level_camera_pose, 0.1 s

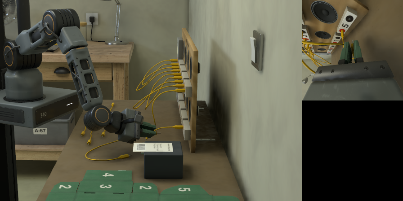R 0 503 1572, 87 33 36, -2 76 -66, 10. Base. Camera 568, 0 25 97, 100 -1 0
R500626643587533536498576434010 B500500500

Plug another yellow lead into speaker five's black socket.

R511626643587533536499575434000
